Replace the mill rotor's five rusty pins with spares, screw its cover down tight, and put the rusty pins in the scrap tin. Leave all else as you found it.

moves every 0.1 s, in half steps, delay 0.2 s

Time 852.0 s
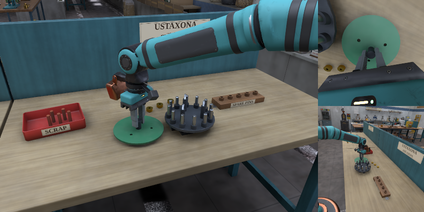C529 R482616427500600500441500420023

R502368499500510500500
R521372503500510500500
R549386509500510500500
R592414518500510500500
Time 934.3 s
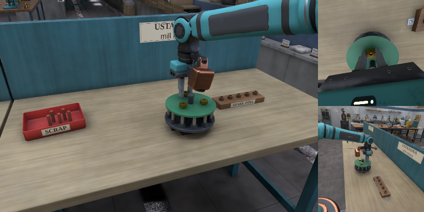C529 R524599448500600500591500542025

R499500498500630500500
R499500498500648500500
R500500500500652500500
R500500500500654500500
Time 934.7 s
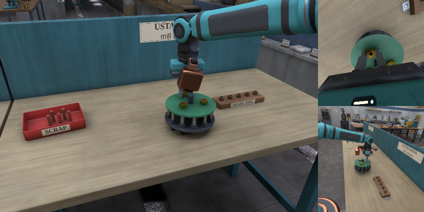C529 R524599448500600500600500500025

R500500500500654500500
R499500498501654502500
R499500498503654501500
R499500498502654499500
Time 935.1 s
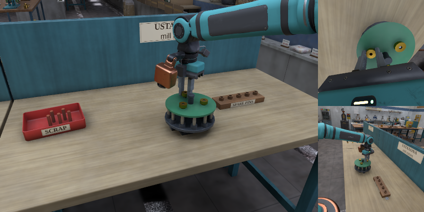C529 R524599448500600500576500435025

R499500498502656499500
R501500497501656502500
R501500497501656502500
R501500497501654502500
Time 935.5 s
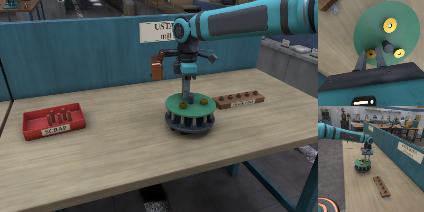C529 R524599448501600500495500400025

R501500497502654499500
R499500498502654499500
R499500498502654499500
R499500498502654499500
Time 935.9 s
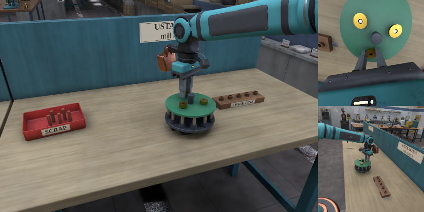C529 R524599448500600500424500435025

R499500498502654499500
R499500498502654499500
R499500498500656500500
R499500498500656500500
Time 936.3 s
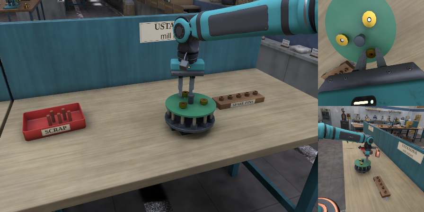C529 R524599448500600500401500511025

R499500498500656500500
R499500498500654500500
R499500498500654500500
R499500498500654500500
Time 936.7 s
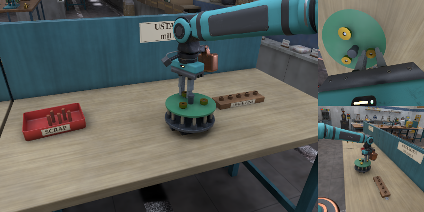C529 R524599448500600500440500580025

R499500498500654500500
R499500498500654500500
R499500498500614500510
R499500498500528500508
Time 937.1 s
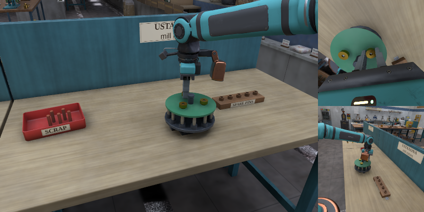C529 R524599448500600500517500599025

R501500497500442500500
R504498498500382500500
R502498499500358500500
R502498499500350500500
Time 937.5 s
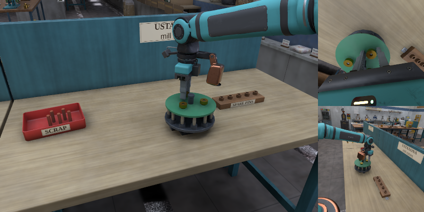C529 R524600448500600500533500595033

R501498497500348500500
R501496497500346500500
R501496497500346500500
R501496497500346500500
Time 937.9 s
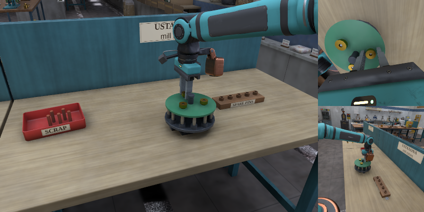C529 R524600448500600500456500590033

R501498497500346500500
R501498497500348500500
R501498497500348500500
R502498499500348500500
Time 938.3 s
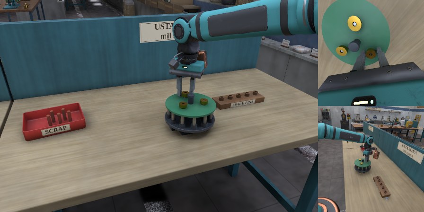C529 R524600448500600500404500529033

R502496499501346502500
R502496499501346502500
R501496497500346500500
R501498497500348500500
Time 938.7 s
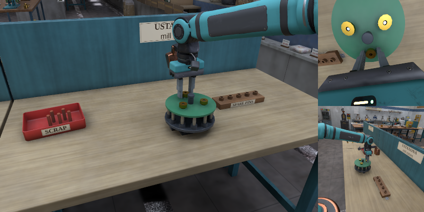C529 R524600448501600500413500451033

R499498498500348500500
R502498499498348501500
R502498499498346501500
R502498499500346500500
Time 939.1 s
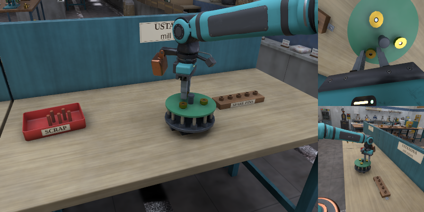C529 R524600448500600500476501403033

R501498497500346500500
R501496497500348500500
R501496497500348500500
R500496500500348500500
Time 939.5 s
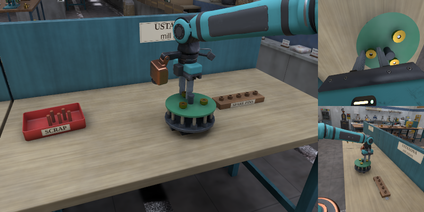C529 R524600448500600500554500416033

R500498500499346498500
R500498500499346498500
R501498497499352498467
R501498497500420500500
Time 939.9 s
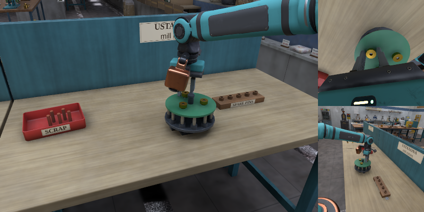C529 R524600448500600500598500482033

R501498497500508500500
R501498497500590500500
R501498497500632500500
R501498497500648500500
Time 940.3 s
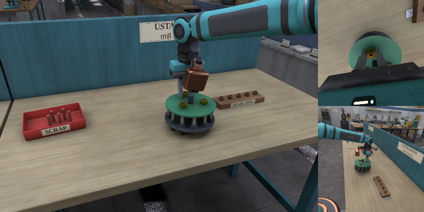C529 R524600448500600500598500520026

R501498497500652500500
R499498498500652500500
R499498498500654500500
R499498498500654500500
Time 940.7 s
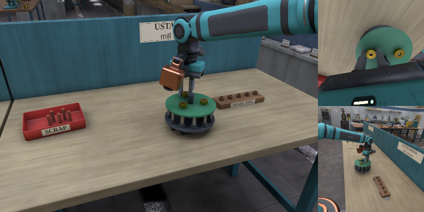C529 R524600448500600500589500455026

R499498498502654499500
R499498498502652499500
R499498498502652499500
R499498498503652501500
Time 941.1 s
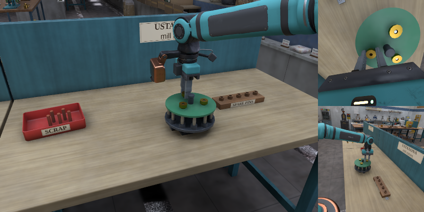C529 R524600448501600500518500402026

R499498498503654501500
R499498498503654501500
R499498498503654501500
R499498498502654499500
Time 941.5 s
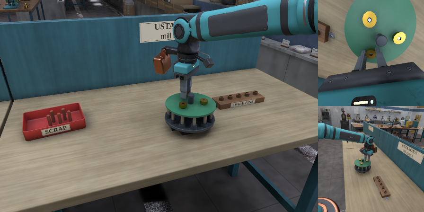C529 R524600448500600499441500419026

R500498500502654499500
R500498500502652499500
R500498500502652499500
R500498500502652499500
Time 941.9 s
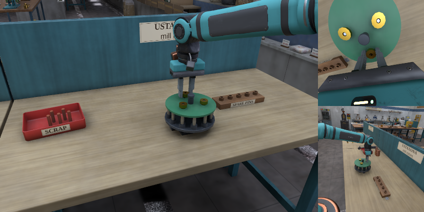C529 R524600448500600500401500487026

R500498500502654499500
R500498500500654500500
R500498500500654500500
R500498500500654500500
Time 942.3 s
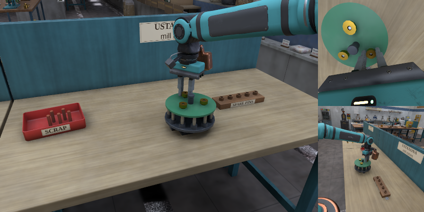C529 R524600448500600500422500563026

R502498499500652500500
R502498499500652500500
R501498497500652500500
R501498497500640500500
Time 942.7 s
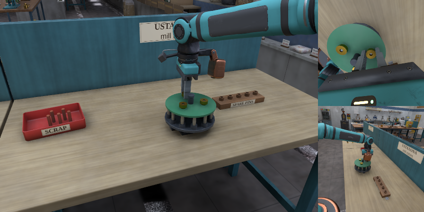C529 R524600448500600500493500600026

R501498497500600500500
R501498497500556500500
hold
hold
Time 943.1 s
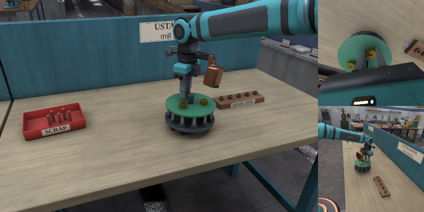C529 R524600448500600500558500582026

hold
hold
R501498497500456500510
R501498497500410500507
R501496497500370500500
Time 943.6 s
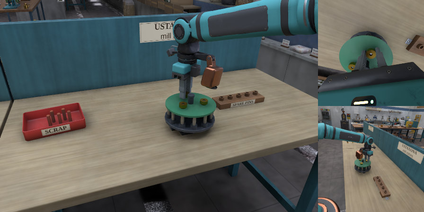C529 R524600448500600500562500578026

R502496499500354500500
R502496499500348500500
R502498499500346500500
R499498498500346500500
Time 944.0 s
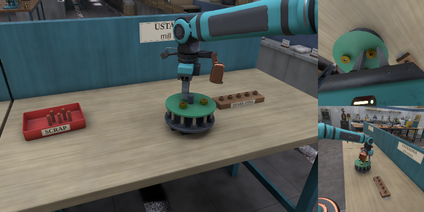C529 R524600448500600500513500599033

R499498498502346499500
R501498497502348499500
R501498497500348500500
R501496497500348500500
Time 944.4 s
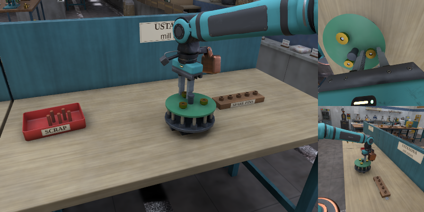C529 R524600448500600500437500577033

R502496499500346500500
R502496499500346500500
R502498499500346500500
R501498497500348500500
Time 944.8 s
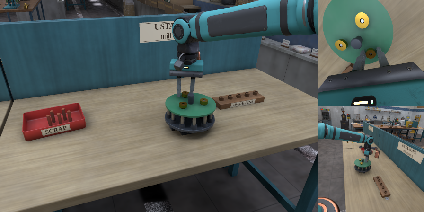C529 R524600448501600500400501507033

R501498497498348501500
R501498497498348501500
R502496499498346501500
R502498499500346500500
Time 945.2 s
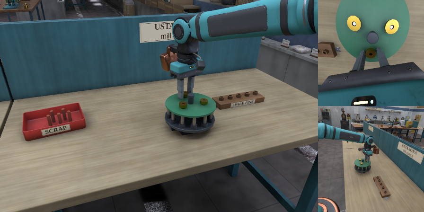C529 R524600448501600500426501433033

R502496499500346500500
R501498497500348500500
R501498497498348501500
R501498497498348501500
